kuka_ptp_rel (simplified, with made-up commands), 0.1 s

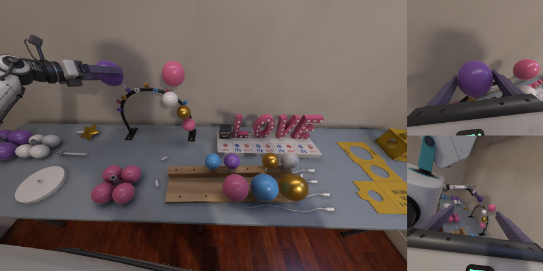R joints 7 41 64 142 -43 85 -20, 240 -210 511, 40 92 -7, 90 -37 25, 128. L joints 55 64 -30 63 -70 51 -24, 681 494 372, 86 -39 -33, -26 -89 37, 101. Torso joints 387. Base. Head 9 45. Camera 150 13 598, 70 11 -71, 16 -99 0

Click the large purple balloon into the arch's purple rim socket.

L: PTP_REL {A1 -0.02, A2 0.01, A3 0.05, A4 -0.11, A5 0.08, A6 0.06, A7 -0.13}
L: GRIP(108.8)
